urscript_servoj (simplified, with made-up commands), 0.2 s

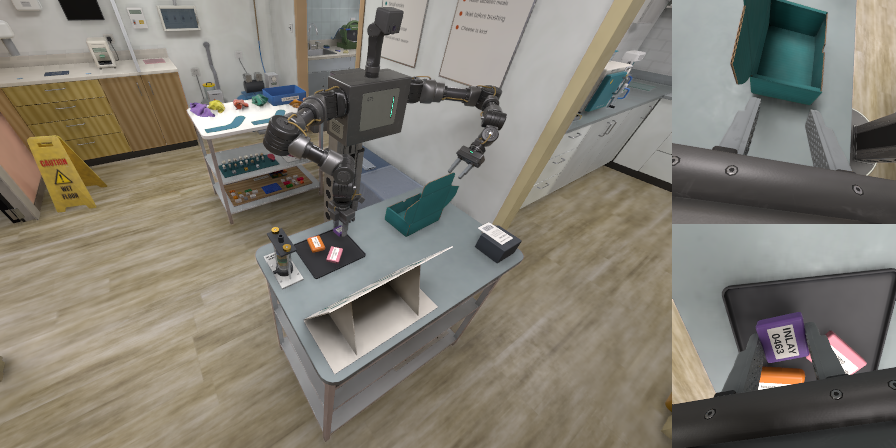R joints 99 57 -121 114 -66 -5 48, 437 -401 883, 1 0 -100, 99 11 1, 42. L joints 89 55 -96 110 -42 22 63, 502 182 1013, 1 -74 -67, -100 -2 0, 48. Torso joints 760. Base. Camera 1120 -905 1659, -61 43 -66, 54 84 4
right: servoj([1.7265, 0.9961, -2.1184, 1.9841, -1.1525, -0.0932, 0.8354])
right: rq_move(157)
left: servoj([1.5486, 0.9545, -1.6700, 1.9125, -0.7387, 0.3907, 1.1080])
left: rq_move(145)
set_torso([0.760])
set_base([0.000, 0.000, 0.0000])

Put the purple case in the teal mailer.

right: servoj([1.7644, 0.9916, -2.1029, 2.0147, -1.1905, -0.0677, 0.8720])
right: rq_move(170)
left: servoj([1.5483, 0.9557, -1.6701, 1.9132, -0.7384, 0.3907, 1.1073])
set_base([0.000, 0.000, -0.0003])
